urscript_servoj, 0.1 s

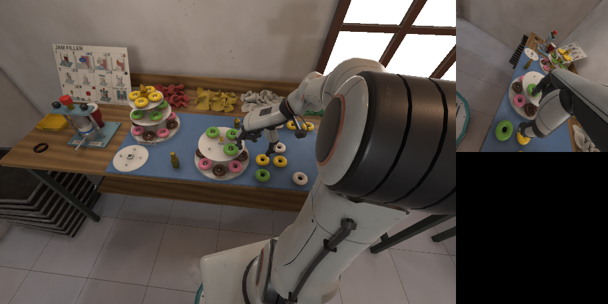R joints 29 0 122 22 75 -131, 471 -71 162, 1 1 -100, 51 86 1, 57, tips 21 13 177, 21 120 178, 8 62 106, -14 58 93, -31 56 84. Torso joints 463. Base. Camera 16 138 726, 63 -15 -76, -23 -97 0
servoj([0.5050, 0.0081, 2.1248, 0.3810, 1.3147, -2.2869])
rq_move(149)
set_thumb([0.021, 0.013, 0.177])
set_index([0.021, 0.120, 0.178])
set_middle([0.008, 0.062, 0.106])
set_ring([-0.014, 0.058, 0.093])
set_little([-0.031, 0.056, 0.084])
set_torso([0.463])
set_base([0.000, 0.000, 0.0000])

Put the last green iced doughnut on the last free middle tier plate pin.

servoj([0.5818, 0.0330, 2.1972, 0.4293, 1.2326, -2.3298])
rq_move(150)
set_little([-0.030, 0.056, 0.084])
set_base([0.000, 0.000, 0.0001])
